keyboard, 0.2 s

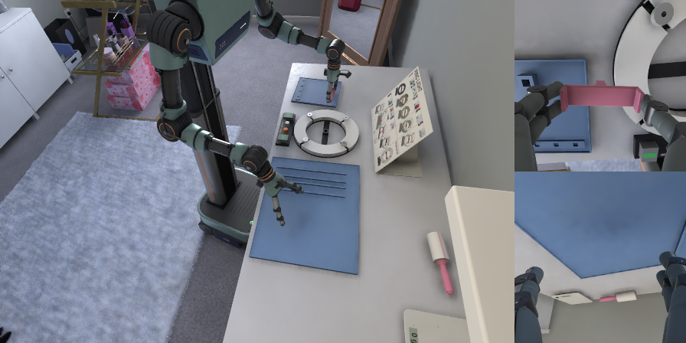R 42 984 645, 48 83 -26, 47 0 88, 126, tips 0 -75 146, 12 74 147, -12 74 147. L 284 1013 1314, 0 100 0, -35 0 -94, 83, tips 0 52 146, 12 -48 147, -12 -48 146. Base. Camera 1121, -6 77 64, 100 8 0

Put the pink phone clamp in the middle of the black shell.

L> a12 s51 q2 x15
